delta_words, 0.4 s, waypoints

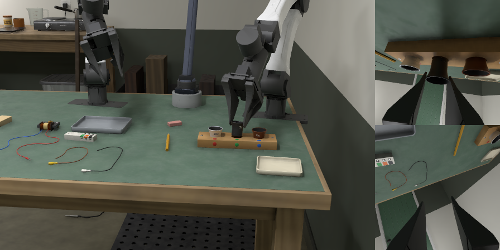R -198 254 1185, 32 64 -70, 94 -28 17, 46. L 131 357 1121, -37 69 -62, 86 1 -51, 36. Camera 417, 0 31 95, 100 0 0

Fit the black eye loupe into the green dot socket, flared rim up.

R right 0 L right 1 down 3 away 2 tipnear 1 close 10
